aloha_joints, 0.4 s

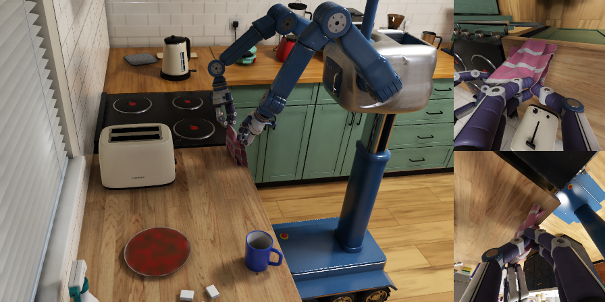R joints 122 -17 70 37 -61 136, 597 -6 126, -17 36 -92, -81 -58 -8, 0, tips 0 -6 145, 12 -1 146, -12 7 148. L joints 140 -3 114 83 -26 -164, 564 119 135, 31 -41 -86, 6 91 -41, 0, tips 0 12 144, 12 -1 145, -12 -1 146. Torso joints 840. Camera 908 1398 931, -18 -82 -54, -98 19 5
[2.445, -0.051, 1.992, 1.445, -0.449, -2.866, 0.00, 0.000, 0.012, 0.144, 0.012, -0.001, 0.145, -0.012, -0.001, 0.146, 2.131, -0.295, 1.222, 0.650, -1.057, 2.370, 0.00, 0.000, -0.006, 0.145, 0.012, -0.001, 0.146, -0.012, 0.007, 0.148, 0.840]

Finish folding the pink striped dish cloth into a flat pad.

[2.388, -0.032, 1.906, 1.428, -0.423, -2.874, 0.00, 0.000, 0.010, 0.143, 0.012, 0.000, 0.145, -0.012, 0.001, 0.145, 2.070, -0.294, 1.108, 0.606, -1.040, 2.413, 0.00, 0.000, 0.008, 0.138, 0.012, -0.010, 0.141, -0.012, -0.007, 0.142, 0.840]
